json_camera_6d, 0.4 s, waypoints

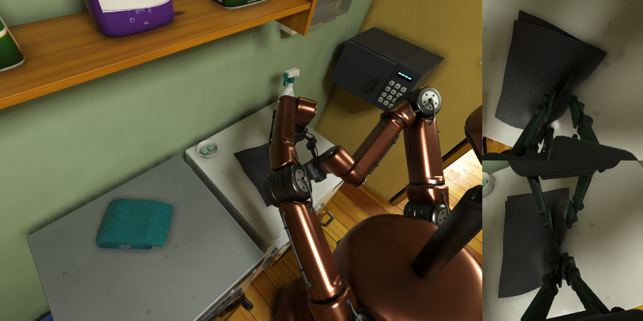R 220 63 979, -30 24 92, 82 -43 38, 4. L 178 -3 1034, -20 69 69, 79 -30 53, 36. Camera 842, 7 -60 -80
{"right": {"position": [0.220, 0.063, 0.979], "rotation": [-0.485, -0.872, 0.068, 0.820, -0.426, 0.382], "gripper": 0.004}, "left": {"position": [0.178, -0.003, 1.034], "rotation": [-0.577, -0.656, 0.486, 0.792, -0.304, 0.530], "gripper": 0.036}}

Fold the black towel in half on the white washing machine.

{"right": {"position": [0.220, 0.061, 0.978], "rotation": [-0.486, -0.872, 0.068, 0.820, -0.427, 0.380], "gripper": 0.032}, "left": {"position": [0.168, -0.023, 1.013], "rotation": [-0.569, -0.690, 0.448, 0.796, -0.327, 0.509], "gripper": 0.061}}
